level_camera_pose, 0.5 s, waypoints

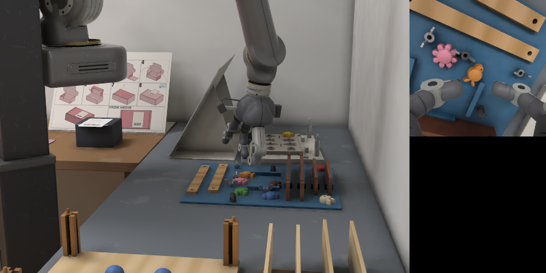R 107 404 1440, -13 99 7, -20 -10 98, 38, tips 0 -32 156, 30 125 157, 0 29 160, -30 125 157. Base. Camera 453, 0 23 97, 100 1 0
R527601610487599507480490598038t500500500i500500500m500500500r500500500 B500500500

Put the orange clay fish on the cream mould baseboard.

R526604610486599508478489597034t500502502i500501500m500498500r500500499
